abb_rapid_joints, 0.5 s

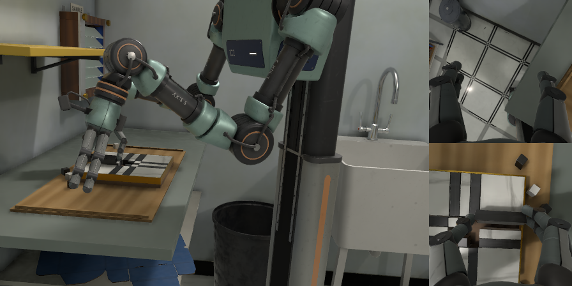R joints 2 28 102 51 -90 25, 464 -278 76, 16 40 -90, 96 -29 5, 83, tips 0 -52 145, 12 44 147, -12 52 146. L joints 16 -7 110 -17 -104 83, 546 243 175, 36 16 -92, 3 -99 -16, 126, tips 0 75 145, 12 -74 147, -12 -74 147. Torso joints 797. Base. Camera 562 973 410, -35 -91 -22, -94 34 6
T_ROB_R: MoveAbsJ [2.1,27.9,102.1,51.0,-89.9,24.6], vmax, fine, tool0;
T_ROB_R: g_MoveTo 82.9;
T_ROB_R: Set_thumb [0.0,-52.5,145.2];
T_ROB_R: Set_index [11.5,43.6,146.6];
T_ROB_R: Set_middle [-11.5,51.5,146.2];
T_ROB_L: MoveAbsJ [16.2,-7.4,110.2,-16.9,-104.3,83.3], vmax, fine, tool0;
T_ROB_L: g_MoveTo 126.1;
T_ROB_L: Set_thumb [0.0,75.1,145.4];
T_ROB_L: Set_index [11.5,-74.1,146.5];
T_ROB_L: Set_middle [-11.5,-74.1,146.5];
Set_torso [797.2];
Set_base [0.0,0.0,0.0];

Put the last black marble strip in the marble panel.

T_ROB_R: MoveAbsJ [-3.2,34.4,94.2,76.7,-72.5,11.9], vmax, fine, tool0;
T_ROB_R: g_MoveTo 68.6;
T_ROB_R: Set_thumb [0.0,-48.9,145.4];
T_ROB_R: Set_index [11.5,44.2,146.6];
T_ROB_R: Set_middle [-11.5,45.2,146.3];
T_ROB_L: MoveAbsJ [16.2,-7.3,110.1,-16.8,-104.2,83.4], vmax, fine, tool0;
